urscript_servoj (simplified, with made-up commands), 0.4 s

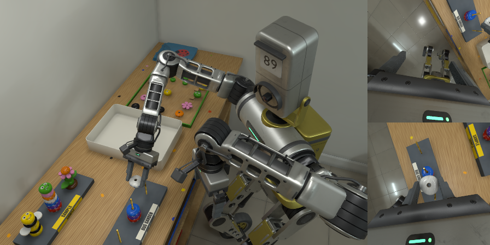R joints 108 37 -110 104 -91 51 25, 507 -73 183, 36 34 -87, 69 -72 0, 46. L joints 152 40 -120 101 136 -97 52, 358 187 400, 0 0 -100, 0 -100 0, 110. Torso joints 356. Base. Camera 563 589 1069, -24 -69 -69, -95 33 1
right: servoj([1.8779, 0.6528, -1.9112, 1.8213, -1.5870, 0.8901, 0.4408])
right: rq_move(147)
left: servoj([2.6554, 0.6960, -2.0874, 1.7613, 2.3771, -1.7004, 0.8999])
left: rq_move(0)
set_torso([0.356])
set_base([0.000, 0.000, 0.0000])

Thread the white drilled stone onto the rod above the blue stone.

right: servoj([1.8478, 0.6041, -1.9067, 1.7866, -1.6030, 0.8722, 0.4486])
right: rq_move(166)
left: servoj([2.6553, 0.6972, -2.0876, 1.7619, 2.3770, -1.7000, 0.8997])
set_base([0.000, 0.000, -0.0001])
